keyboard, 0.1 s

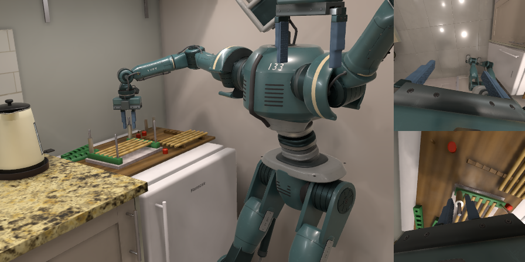R -299 434 1678, 0 100 0, 100 0 -7, 27. L 191 81 741, 0 100 0, -56 0 83, 110. Base. Camera 535, -1 27 96, 100 4 0

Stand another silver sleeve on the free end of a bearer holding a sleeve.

R> r18
